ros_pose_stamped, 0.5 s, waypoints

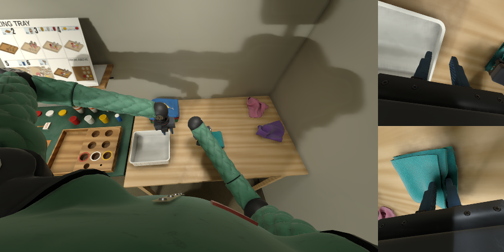R 609 7 813, 12 -39 -91, -28 87 -41, 20. L 547 248 911, 3 -8 -100, 34 -94 9, 36. Base. Camera 131 22 1678, 53 12 -84, 23 -97 0
right_pose: {position: {x: 0.6090, y: 0.0074, z: 0.8129}, orientation: {x: -0.152, y: 0.966, z: -0.207, w: 0.031}}
right_gripper: {position: 0.0199}
left_pose: {position: {x: 0.5471, y: 0.2480, z: 0.9111}, orientation: {x: 0.984, y: 0.173, z: 0.008, w: 0.044}}
left_gripper: {position: 0.0361}
base: {forward: 0.0000, left: 0.0000, turn_left: 0.000}

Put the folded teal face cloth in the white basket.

right_pose: {position: {x: 0.6039, y: 0.0205, z: 0.8251}, orientation: {x: -0.152, y: 0.966, z: -0.206, w: 0.031}}
left_pose: {position: {x: 0.5471, y: 0.2482, z: 0.9113}, orientation: {x: 0.984, y: 0.173, z: 0.008, w: 0.044}}
base: {forward: 0.0001, left: -0.0001, turn_left: 0.000}
